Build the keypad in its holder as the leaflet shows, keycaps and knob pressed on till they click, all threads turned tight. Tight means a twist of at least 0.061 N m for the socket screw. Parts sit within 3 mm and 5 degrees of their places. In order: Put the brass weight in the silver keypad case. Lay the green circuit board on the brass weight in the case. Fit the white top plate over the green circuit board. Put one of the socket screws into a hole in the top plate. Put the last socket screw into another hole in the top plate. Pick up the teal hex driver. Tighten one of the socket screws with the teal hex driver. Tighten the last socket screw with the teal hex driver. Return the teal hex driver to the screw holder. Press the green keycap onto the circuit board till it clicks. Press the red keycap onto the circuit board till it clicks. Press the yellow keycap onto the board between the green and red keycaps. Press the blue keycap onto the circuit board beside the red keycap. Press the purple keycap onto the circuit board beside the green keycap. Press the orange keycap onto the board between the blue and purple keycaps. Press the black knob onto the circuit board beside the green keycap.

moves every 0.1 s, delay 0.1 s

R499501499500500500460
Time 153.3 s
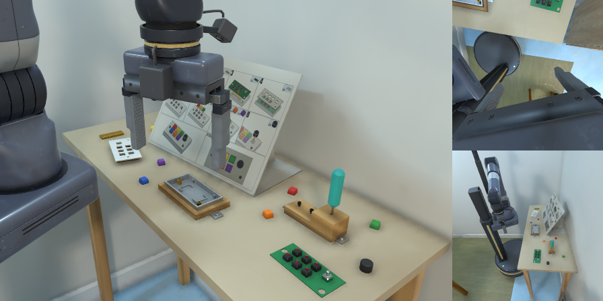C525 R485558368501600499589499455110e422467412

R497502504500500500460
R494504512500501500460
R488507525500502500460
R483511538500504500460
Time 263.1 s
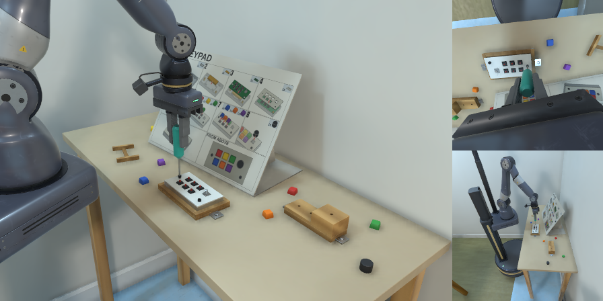C525 R475598464500600500424500564024e431470441

R499496499500475500500
R499498499500462500500
R499499499501451500500
R499500499501446500500
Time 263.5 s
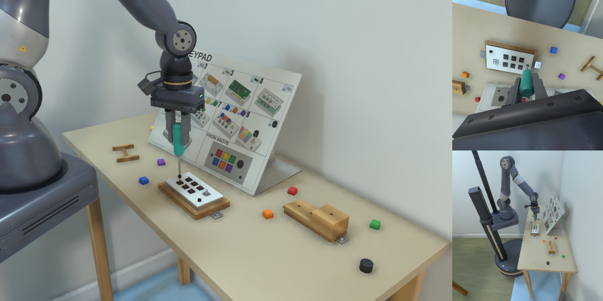C525 R475597464500600500405500532024e430470441

R499500499501445500500
R499501499500446500500
R500501498500446500500
R500500498500445501500
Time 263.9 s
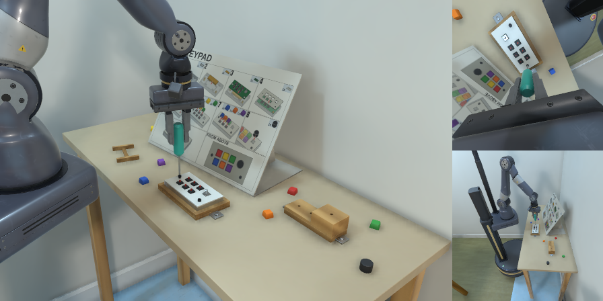C525 R475597464500600500412500453024e430470441

R499500499501446501500
R499500499501445500500
R499500498500445500500
R500500499500445500500
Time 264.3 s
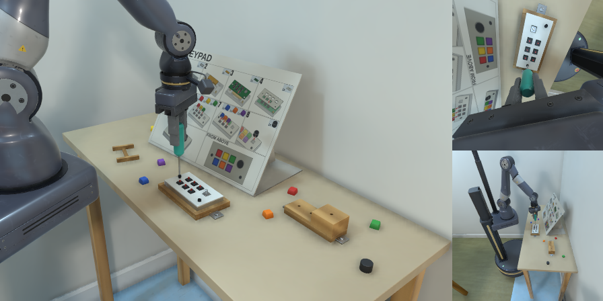C525 R475597464500600500474500403024e430470440

R500501499501446500500
R500501499501446500500
R500500498500447500500
R500500499500459500500
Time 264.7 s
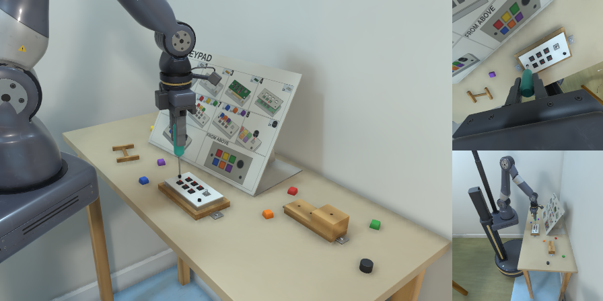C525 R475597464500600500553500415024e430470440

R499500499500474500500
R499500499500481500500
R500500499500482500500
R500500499500482500500
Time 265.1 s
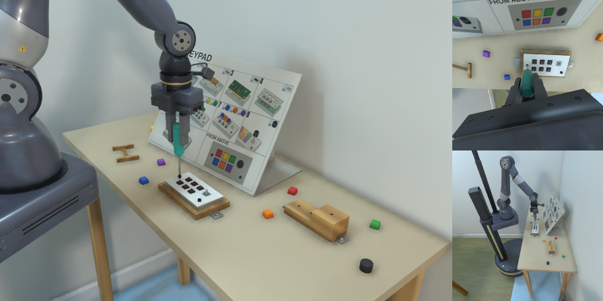C525 R475597464500600500586500449024e430470440

R500500499500479500500
R500500499501467500500
R500501499501454500500
R499501499500447500500
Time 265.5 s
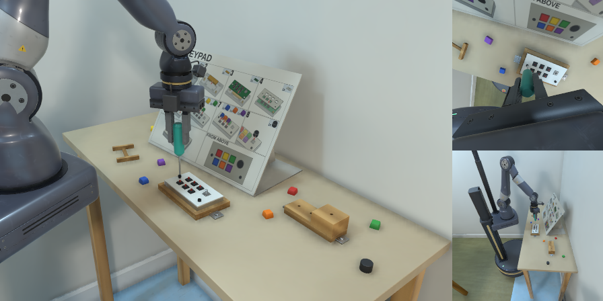C525 R475597464500600500599500483024e430470440

R499500499500445500500
R500500499500445501500
R500500499501445500500
R500500499501445500500
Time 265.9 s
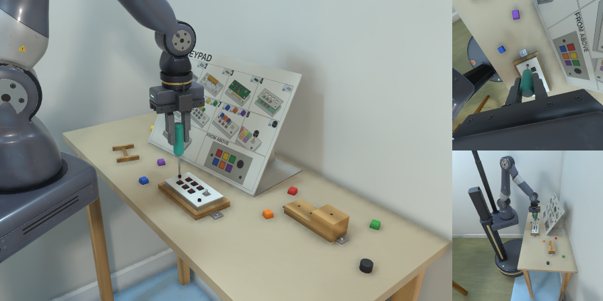C525 R475597464500600500580500560024e430470441

R500500499500449500500
R500500500500464500500
R499501499500481500500
R499500499500489500500
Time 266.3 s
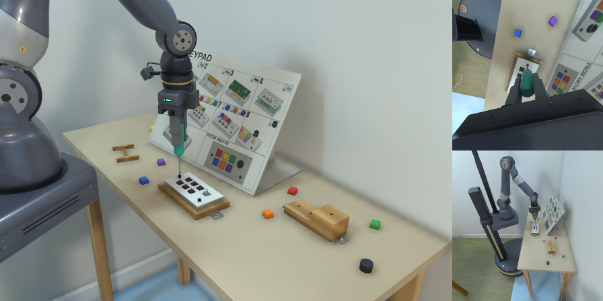C525 R475597464500600500522500598024e430470441

R500500499501491500500
R500500499501491500500
R499501499500492500500
hold
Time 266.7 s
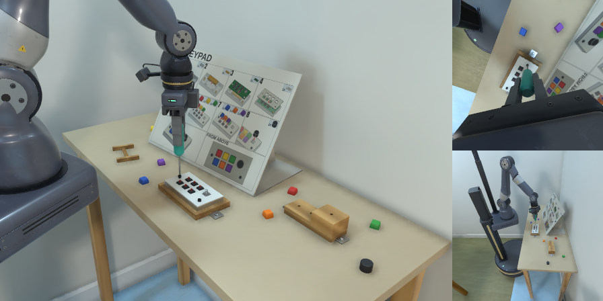C525 R475597464500600500507500600024e430470440

R500500499500499500500
hold
hold
R499501499
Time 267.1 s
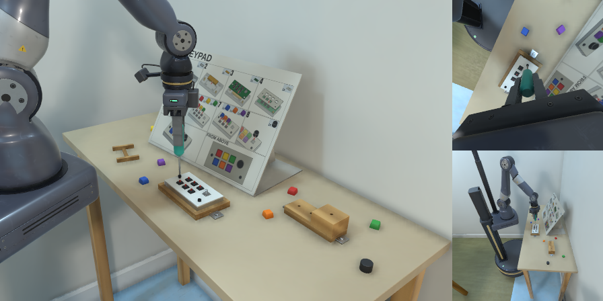C525 R475597464500600500503500600024e430470441

R499502499
R499503499500501500500
R500504499500504500500
R500503499500513500500
R500502499500525500500
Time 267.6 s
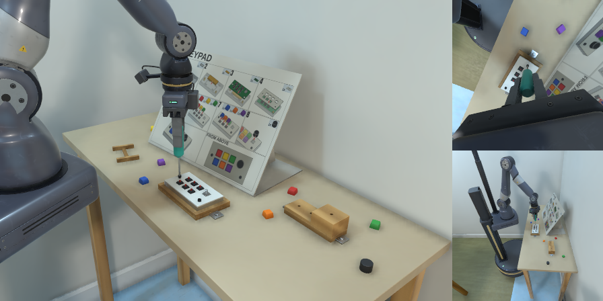C525 R475598464500600500505500600024e431470441

R499502499500539500500
R499502498499549499500
R499501498499554500500
R500502498500555500500
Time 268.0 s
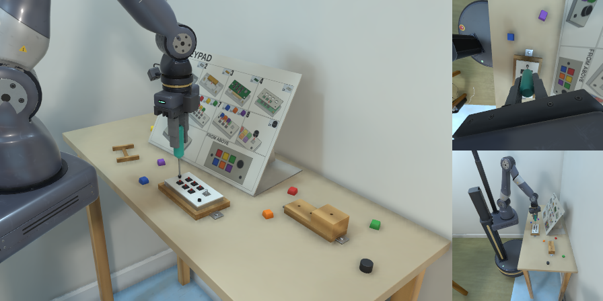C525 R475598464500600500556500583024e431470441

R500502499500555500500
R499502499499556499500
R499502499499555499500
R500502499500555500500
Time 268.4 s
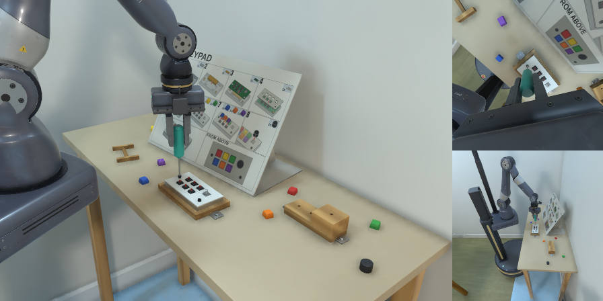C525 R475598464500600500599500514024e431470441

R500502499500556500500
R500502499499556500500
R499502499499555499500
R499502499499555499500
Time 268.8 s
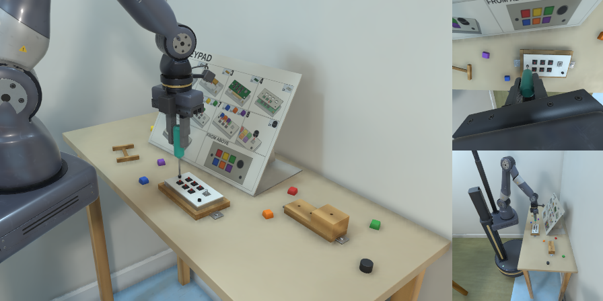C525 R475598464500600500577500436024e432470441

R500502499500556499500
R500502499500556500500
R500502499500556500500
R500502499499556499500
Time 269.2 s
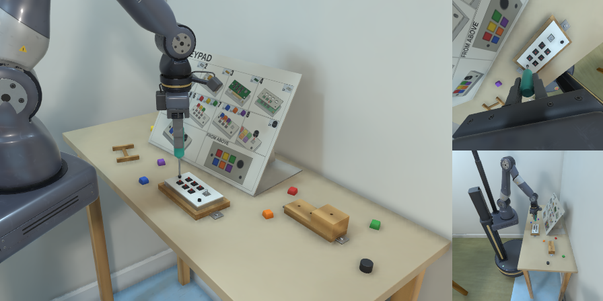C525 R475598464500600500505500400024e431470441

R500502499499555499500
R500502499499555499500
R500502498500555500500
R500502498500555500500
